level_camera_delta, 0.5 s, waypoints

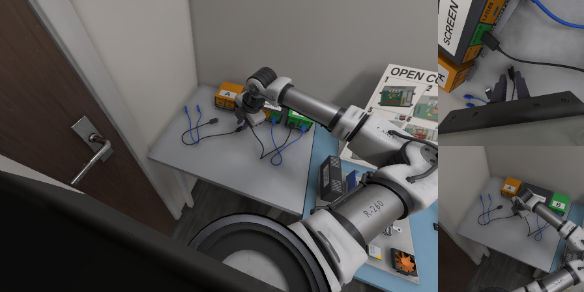R 87 531 482, -12 97 22, 51 25 -82, 19. Camera 574, 0 81 58, 100 0 0

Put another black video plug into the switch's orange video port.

R498520496507500505500
